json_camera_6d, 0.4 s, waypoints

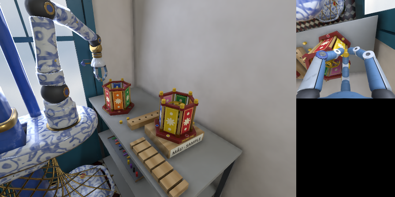R -328 -134 982, -2 88 47, 9 -46 88, 12, tips 0 -13 146, 12 7 146, -13 7 146. Base. Camera 542, 2 -89 -46
{"arm": {"position": [-0.328, -0.134, 0.982], "rotation": [-0.996, -0.060, 0.073, 0.092, -0.463, 0.881], "gripper": 0.012, "thumb": [0.000, -0.013, 0.146], "index": [0.012, 0.007, 0.146], "middle": [-0.013, 0.007, 0.146]}, "base": [0.000, 0.000, 0.000]}

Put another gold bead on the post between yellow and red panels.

{"arm": {"position": [-0.299, -0.124, 0.938], "rotation": [-0.983, -0.097, 0.156, 0.183, -0.442, 0.878], "gripper": 0.000, "thumb": [0.000, -0.005, 0.142], "index": [0.002, 0.001, 0.140], "middle": [-0.002, 0.002, 0.140]}, "base": [0.000, 0.000, 0.000]}
